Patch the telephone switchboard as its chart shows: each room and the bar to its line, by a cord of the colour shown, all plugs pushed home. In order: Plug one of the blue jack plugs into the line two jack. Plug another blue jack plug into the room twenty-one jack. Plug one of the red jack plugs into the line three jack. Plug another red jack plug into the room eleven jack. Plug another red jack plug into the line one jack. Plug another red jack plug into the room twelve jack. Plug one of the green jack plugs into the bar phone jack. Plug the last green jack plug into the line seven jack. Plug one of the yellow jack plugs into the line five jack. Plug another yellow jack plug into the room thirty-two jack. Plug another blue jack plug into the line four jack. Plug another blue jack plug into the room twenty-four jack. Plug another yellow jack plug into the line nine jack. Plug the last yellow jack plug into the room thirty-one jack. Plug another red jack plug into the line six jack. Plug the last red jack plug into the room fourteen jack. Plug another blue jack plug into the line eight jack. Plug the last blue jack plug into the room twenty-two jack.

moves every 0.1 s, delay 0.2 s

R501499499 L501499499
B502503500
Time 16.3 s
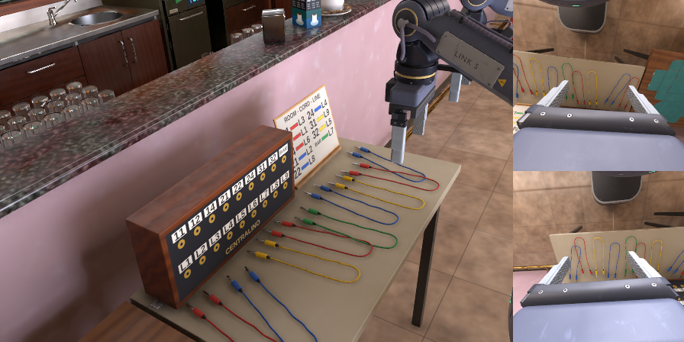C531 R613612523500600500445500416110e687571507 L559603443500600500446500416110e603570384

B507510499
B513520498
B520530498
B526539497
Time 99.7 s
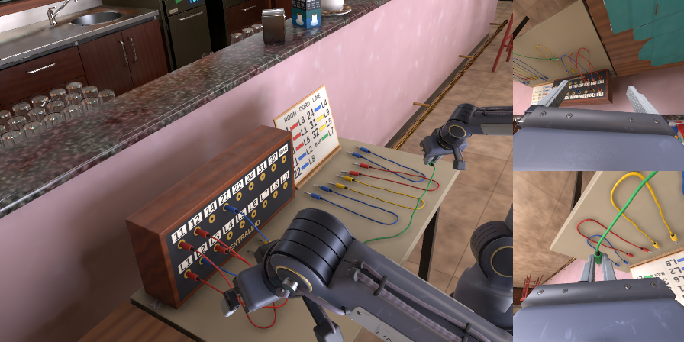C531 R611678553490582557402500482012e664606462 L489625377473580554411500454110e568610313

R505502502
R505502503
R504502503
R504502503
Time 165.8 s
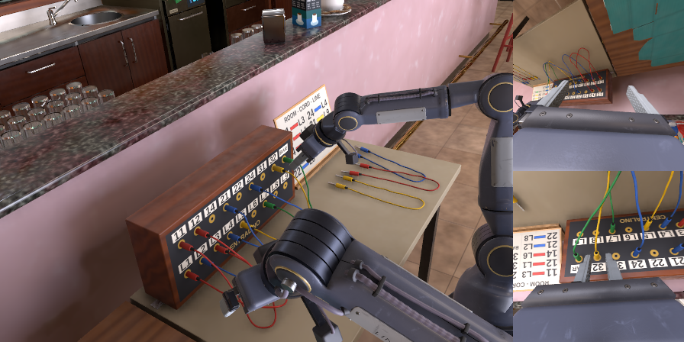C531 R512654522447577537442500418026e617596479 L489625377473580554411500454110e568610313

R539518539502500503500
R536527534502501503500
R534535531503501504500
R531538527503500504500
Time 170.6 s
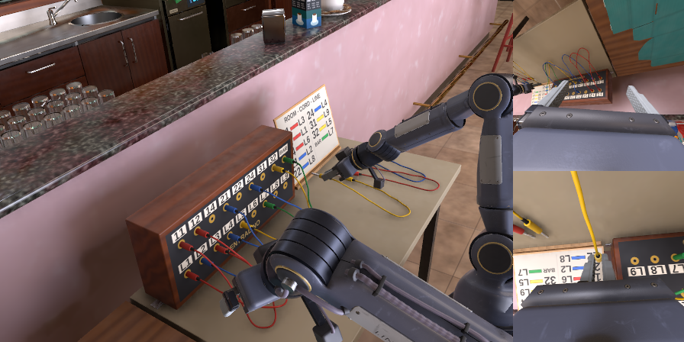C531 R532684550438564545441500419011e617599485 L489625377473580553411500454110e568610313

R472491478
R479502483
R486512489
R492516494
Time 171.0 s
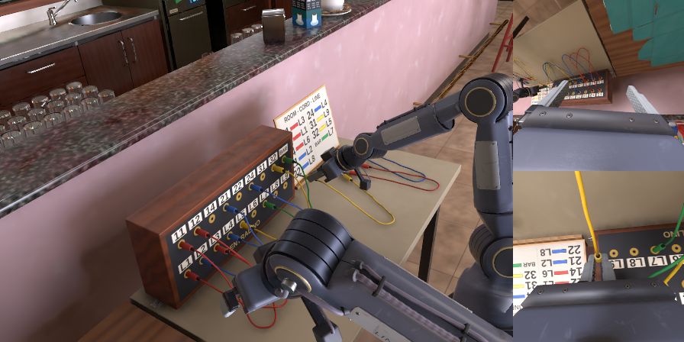C531 R521679541438564545442500419011e609596476 L489625377473580553411500454110e568610313

R497513498
hold
hold
hold
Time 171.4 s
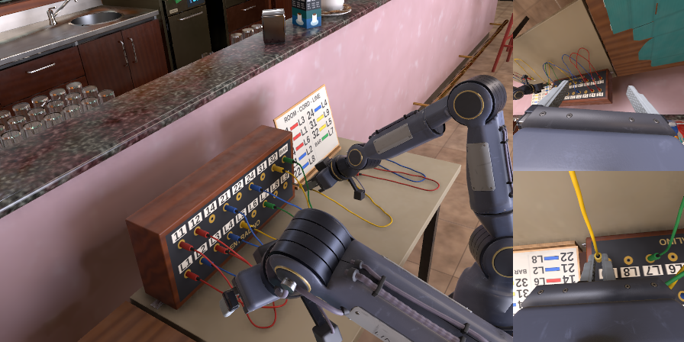C531 R517685539438564545442500419011e603597477 L489625377473580553411500454110e568610313

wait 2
R499499498
R498499497
R497499497
R497499497
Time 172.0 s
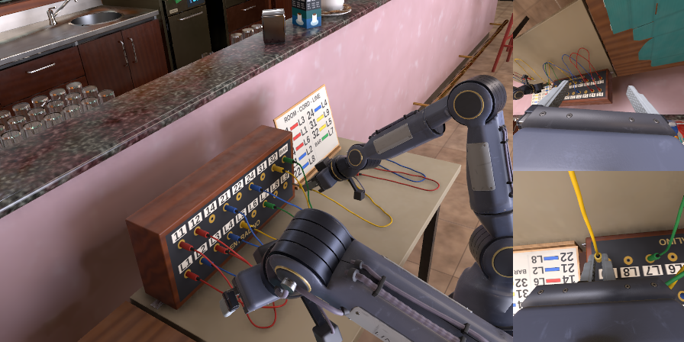C531 R517685539438564544442500419011e603597477 L489625377473580553411500454110e568610313

R498499497
R498499496
R497499496
R497499497
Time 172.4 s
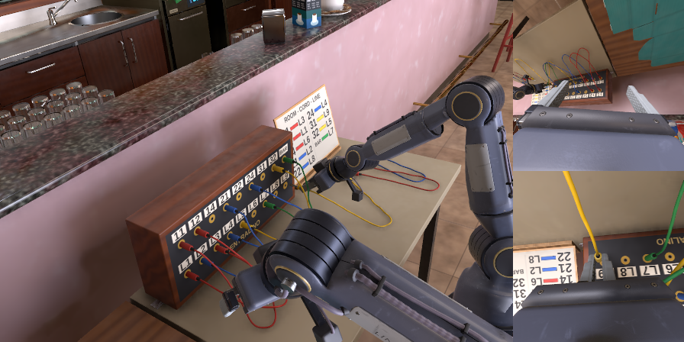C531 R516684538438564545442500419011e601597476 L489625377473580553411500454110e568610313

R497499497
R497499498
R497499501
R497499503
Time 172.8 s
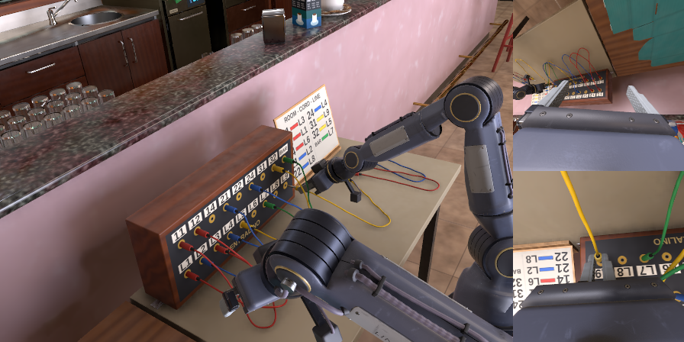C531 R514684536438564544442500419011e600597475 L489625377473580553411500454110e568610313

R496500503
R496500503
R496499503
R496499503
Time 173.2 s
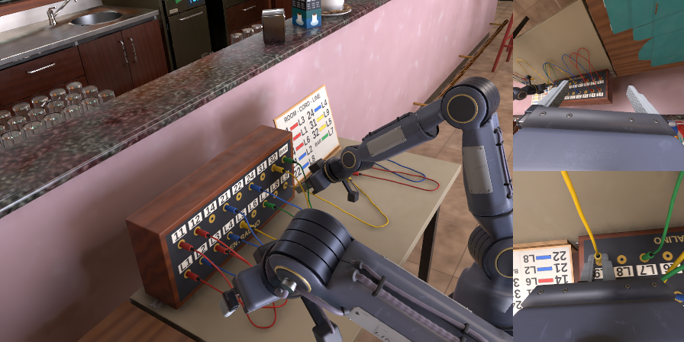C531 R513684537438564545442500419011e598597475 L489625377473580553411500454110e568610313

R496499503
R496499503501499501500
R496499504
R495499504
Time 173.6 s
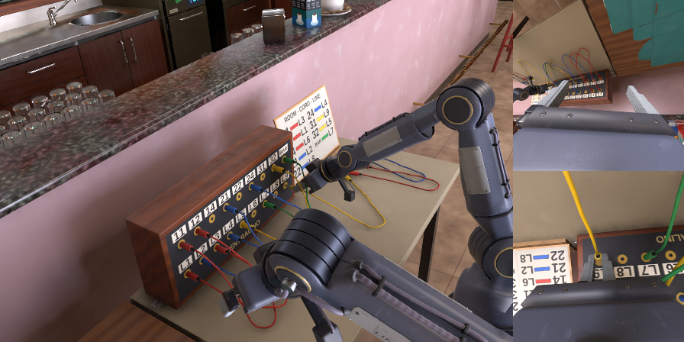C531 R510684538438565544442500419011e596598476 L489625377473580553411500454110e568610313

R494499505
R495499504
R494499504
R493499505
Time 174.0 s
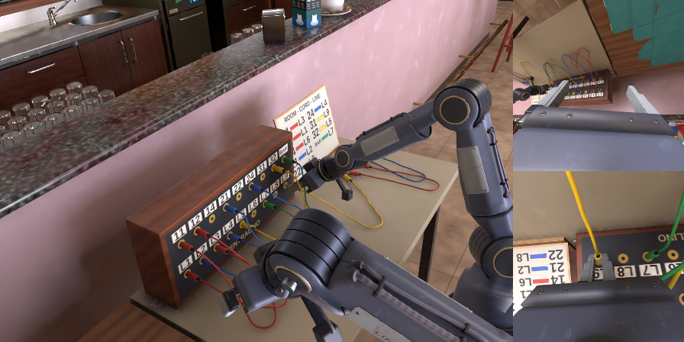C531 R509684539437564544442500418011e596599477 L489625377473580554411500454110e568610313

R492499506
R491499507
R493499505
hold
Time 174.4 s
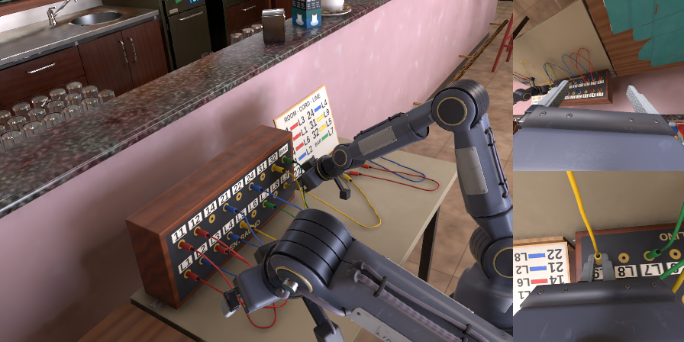C531 R508684540438564544442500418011e594599477 L489625377473580554411500454110e568610313

hold
R499499501
R500499500500500501514
R501499499
hold
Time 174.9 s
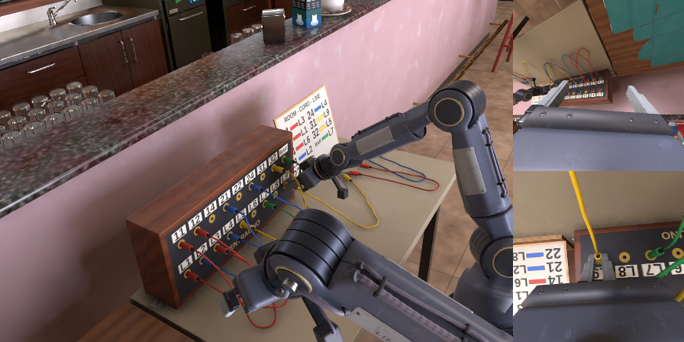C531 R506684541437564544443500418011e593600478 L489625377473580554411500454110e568610313

hold
hold
hold
hold
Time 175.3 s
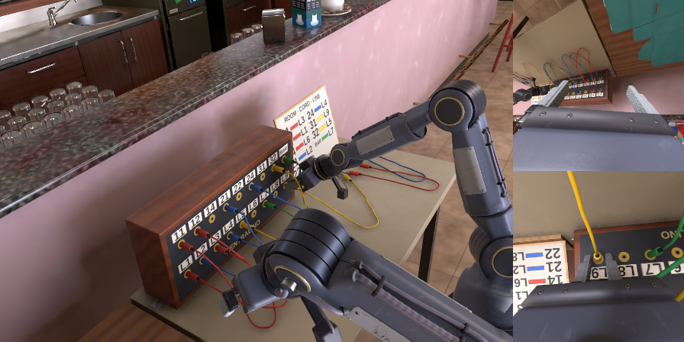C531 R506684541437564544443500418025e594600478 L489625377473580553411500454110e568610313

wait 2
R508496495
R516492489
R522487487500501500500
R525486491500503499500
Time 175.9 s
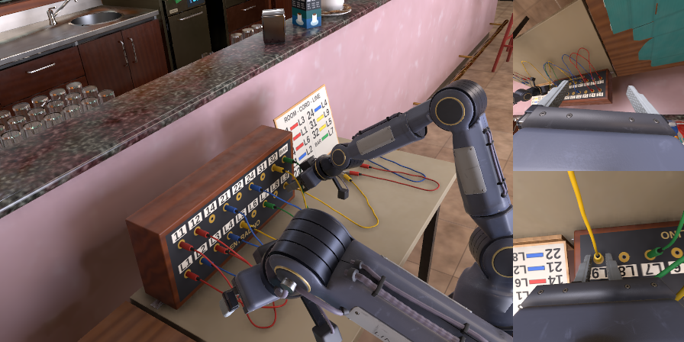C531 R507684540437564544443500418025e595599478 L489625377473580553411500454110e568610313

R528486502498506498500
R532488514496509497500
R536496527495512496500
R540505535495515496500
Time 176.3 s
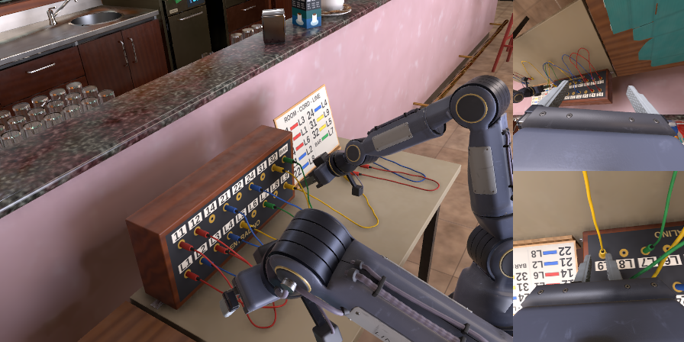C531 R518679538440565546439500421025e602595470 L489625377473580553411500454110e568610313

R543512540494516496500
R542513539494516496500
R542513540494516495500
R542513539494516495500
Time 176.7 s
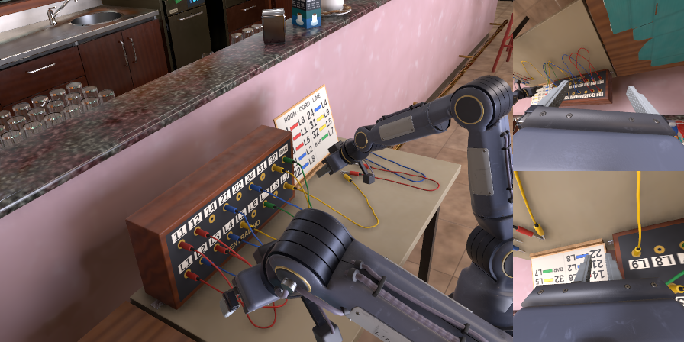C531 R533680551453572551425498434025e601595470 L489625377473580554411500454110e568610313

R539517536494515496500
R535520531495514496500
R523522520497509497500
R511520509499505499500
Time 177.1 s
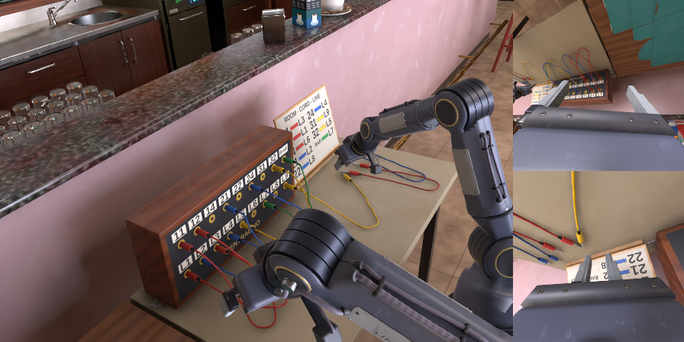C531 R549686568470579553412498453025e594599476 L489625377473580554411500454110e568610313

R504512503
R501504500
hold
hold
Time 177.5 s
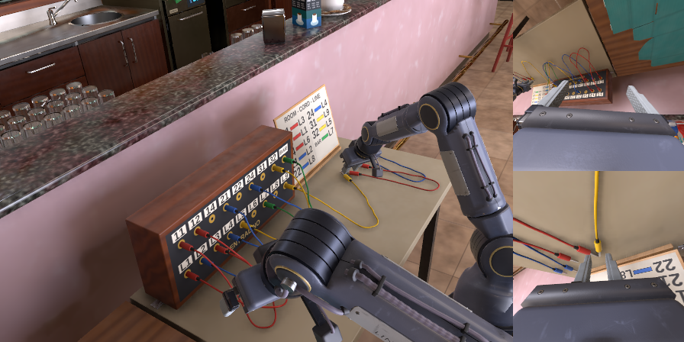C531 R555694574477582553408500461025e589603481 L489625377473580553411500454110e568610313

hold
R500505501
R499510502499499499500
R498513502
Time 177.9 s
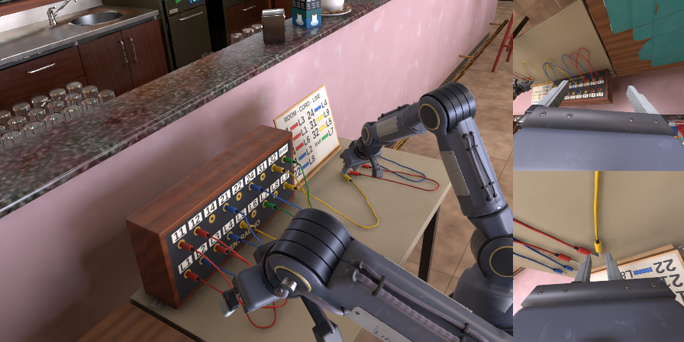C531 R555694574477581553408500461025e589603481 L489625377473580553411500454110e568610313

R499512502
R500511501
R501510501
R500506500
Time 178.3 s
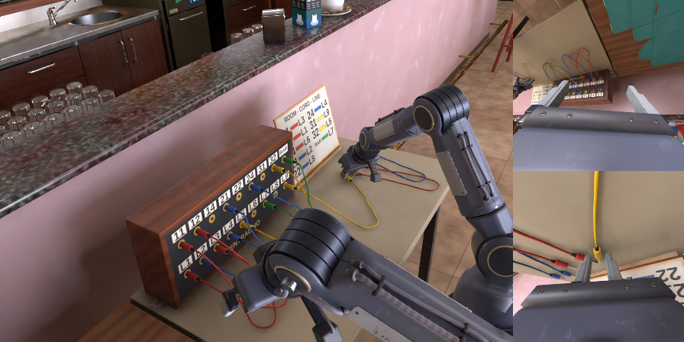C531 R554700575478582552408500461025e588605484 L489625377473580553411500454110e568610313

hold
hold
R501499499500500500474
hold
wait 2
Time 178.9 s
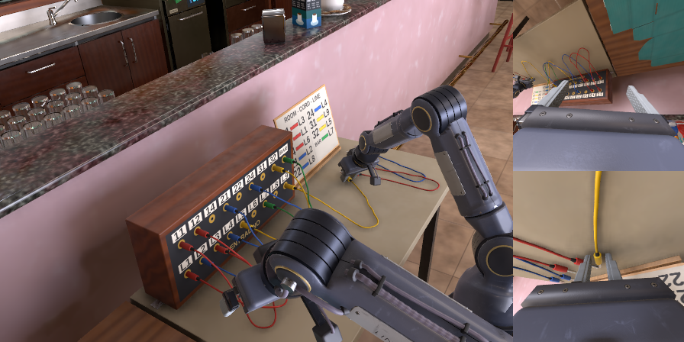C531 R554702575478582552408500461025e587606486 L489625377473580553411500454110e568610313

hold
hold
R500499500
hold
